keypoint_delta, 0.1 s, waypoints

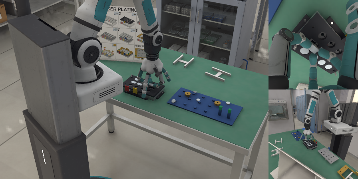R 76 876 1341, 0 100 0, -74 0 67, 23, tips 0 -20 133, 94 -30 143, 12 16 133, -12 16 133, -93 -31 143. Base. Camera 919, 0 56 83, 100 1 0

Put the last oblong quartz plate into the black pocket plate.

R499503501488499512511499491t500504497i501499500m498497498r503497497l500500500 B500500500
